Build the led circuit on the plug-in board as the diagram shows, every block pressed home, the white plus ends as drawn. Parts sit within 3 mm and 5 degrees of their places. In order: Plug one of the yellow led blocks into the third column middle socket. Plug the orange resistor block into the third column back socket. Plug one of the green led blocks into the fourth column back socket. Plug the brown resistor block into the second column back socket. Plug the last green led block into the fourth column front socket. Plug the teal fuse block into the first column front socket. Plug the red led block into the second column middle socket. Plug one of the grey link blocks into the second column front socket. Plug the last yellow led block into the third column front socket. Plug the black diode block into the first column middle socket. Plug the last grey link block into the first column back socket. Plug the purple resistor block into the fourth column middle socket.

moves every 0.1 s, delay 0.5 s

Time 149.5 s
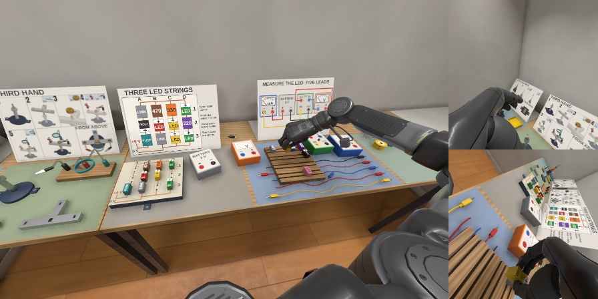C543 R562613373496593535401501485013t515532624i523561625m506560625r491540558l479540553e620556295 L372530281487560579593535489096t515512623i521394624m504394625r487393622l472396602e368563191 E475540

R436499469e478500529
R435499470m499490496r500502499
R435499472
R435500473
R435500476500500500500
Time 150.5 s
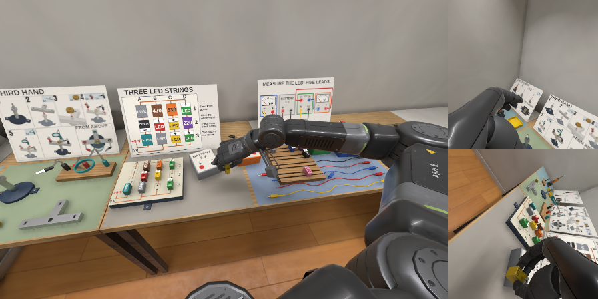C543 R499613344495593535401500484013t515532624i523561625m506560625r490543556l478541551e598559320 L372530281487560579593535489096t515512623i521394624m504394625r487393622l472396602e368563192 E475540

R434501497
R439503500
R453511502
R468518503
R485523503
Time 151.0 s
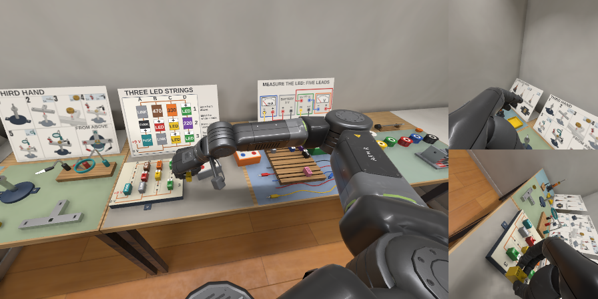C543 R465613336495593535401501484013t515532624i523561625m506560625r490543556l478541551e565561334 L372531281487560579593535489096t515512623i521394624m504394625r487393622l472396602e369563192 E475540

R495523502
R500515501
hold
hold
hold
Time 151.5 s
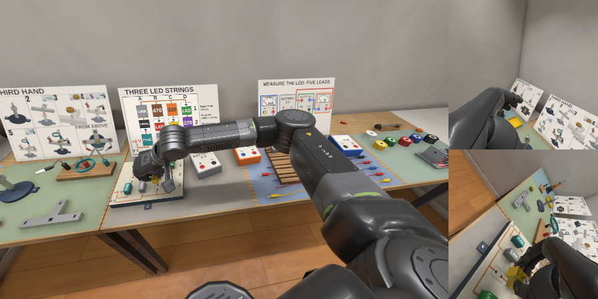C543 R441618336495593535401501484013t515532624i523561625m506560625r490543556l478541551e544566334 L373531281487560579593535489096t515512623i521394624m504394625r487393622l472396602e369563192 E475540

hold
R502499500
R504499499
hold
hold
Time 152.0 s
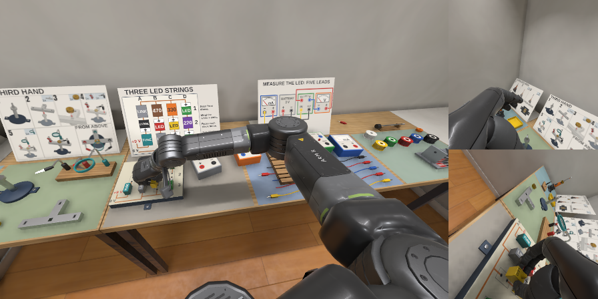C543 R440623336495593535401500484013t515532624i523561625m506560625r490543556l478541551e543569334 L373530281487560579593535489096t515512623i521394624m504394625r487393622l472396602e369563192 E475540

hold
R502500501500498501500
R502502501499497502500
R502504501499497502500
R501506500
R501508499
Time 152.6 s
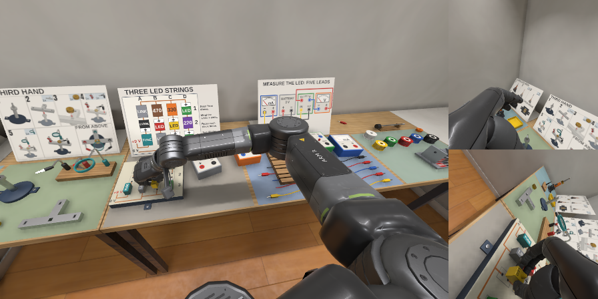C543 R440623336495593535401500484013t515532624i523561625m506560625r490543556l478541551e544569334 L373530281487560579593535489096t515512623i521394624m504394625r487393622l472396602e369563192 E475540

R501509499e498502499
hold
R502505500
hold
hold
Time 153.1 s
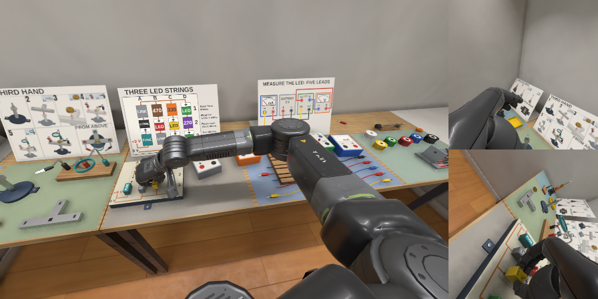C543 R440626336491594534402498481013t514533624i523560625m506560625r490543556l478541551e545570334 L373530281487560579593535489096t515512623i521394624m504394625r487393622l472396602e369563192 E475540

hold
R502508500t504532485i498484493m499483491r500500501
R502513500t508546472i497475488m499475486
R503516500t508547470m500475485
R503516501t509547470i497474487m500474485
R504520501t510547470r500500499
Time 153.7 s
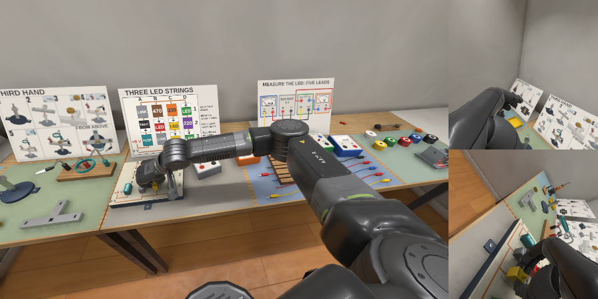C543 R440627336491593535402498481013t514533624i523560625m506560625r490543556l478541551e545570334 L373531281487560579593535489096t515512623i521394624m504394625r487393622l472396602e369563192 E475540

R504523501
R504523500
hold
hold
R502511500
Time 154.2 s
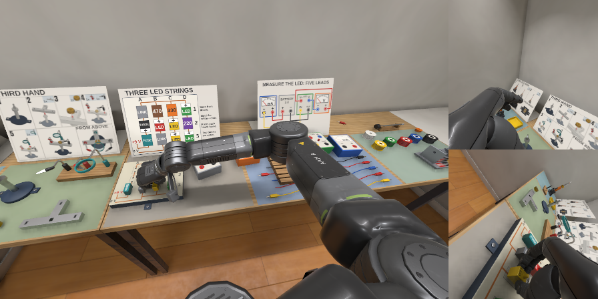C543 R440628337490593536402496481011t513534623i523560625m506560625r490543556l478541551e544572334 L372531281487560579593535489096t515512623i521394624m504394625r487393622l472396602e368563192 E475540

R502505501t507538481i497481492m499480490
R501503501t502514496i499493498m500493497
Rt500499500i500501500m501500500
R502502501i500501500m502501500
R502499501t500499499i500502500m500502500
R502486500i500502500m500502500
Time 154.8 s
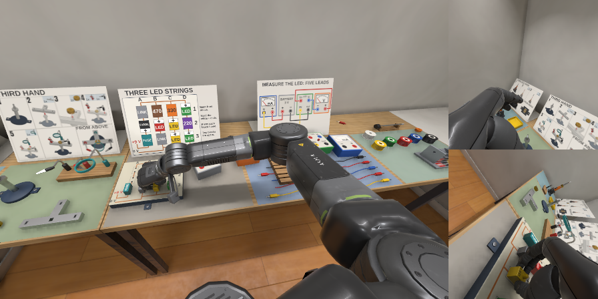C543 R440629337490593535402497481011t513533623i523559625m506559625r490543556l478541551e544573334 L372531281487560579593535489096t515512623i521394624m504394625r487393622l472396602e369563192 E475540

R503474500t500495500i500505500m500505500r500499501l500499501
R511468500t501496501i500505500m500505500r500499502l501498503
R521471500500502500500m500503500r500498506l501498505
R539479502499507500500i500501500r500499504l500499504e535485502
R553488504499513500500
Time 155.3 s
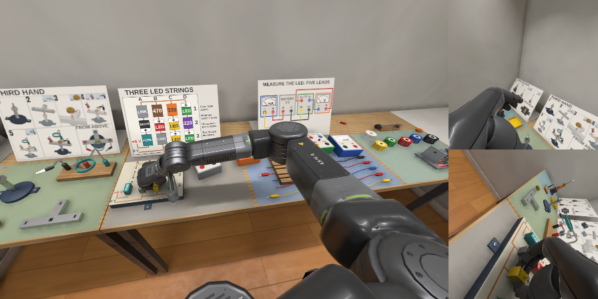C543 R441629336492594534402498481017t513530623i523562625m506562625r490543556l478541551e545571334 L373531281487560579593535489096t515512623i521394624m504394625r487393622l472396602e369563191 E475540

R561496506498522500500r500498503l500500502
R558498507497529500500t501501500r500498503
R554499508497532500500r500499503l501500502
R550500509497533499500
R549500510497534500500r500501501l500500502
